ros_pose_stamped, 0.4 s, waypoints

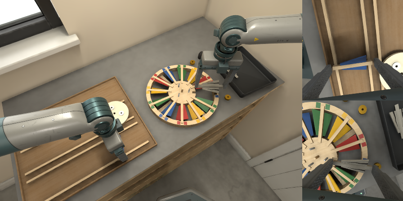R 596 -216 945, -2 0 -100, -34 -94 1, 106. L 478 216 897, 0 0 -100, 97 24 0, 115. Base. Camera 248 128 1549, 50 -12 -86, -28 -96 -3
right_pose: {position: {x: 0.5957, y: -0.2162, z: 0.9446}, orientation: {x: 0.985, y: -0.171, z: -0.009, w: 0.002}}
right_gripper: {position: 0.1061}
left_pose: {position: {x: 0.4783, y: 0.2157, z: 0.8968}, orientation: {x: 0.617, y: 0.787, z: 0.001, w: 0.001}}
left_gripper: {position: 0.1148}
base: {forward: 0.0000, left: 0.0000, turn_left: 0.000}

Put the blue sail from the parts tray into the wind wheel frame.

right_pose: {position: {x: 0.6158, y: -0.3834, z: 0.9481}, orientation: {x: 0.992, y: 0.006, z: -0.127, w: 0.015}}
right_gripper: {position: 0.1001}
left_pose: {position: {x: 0.4787, y: 0.2152, z: 0.8971}, orientation: {x: 0.617, y: 0.787, z: 0.002, w: 0.002}}
